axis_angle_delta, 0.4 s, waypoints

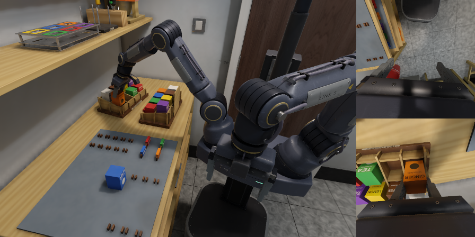R 27 -760 126, 4 -38 -93, 100 9 0, 49. L 445 -33 267, 0 0 -100, 0 100 0, 110. Base. Camera 777 -37 655, -75 -34 -57, -44 89 5

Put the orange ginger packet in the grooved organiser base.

right position: -0.1 0.0 -3.6; rotation: -0.78 -0.53 0.33 0.2; gripper: 4.5
left position: 0.0 0.0 0.0; rotation: -0.67 -0.74 0.01 0.1
base: 0.0 0.0 0.0
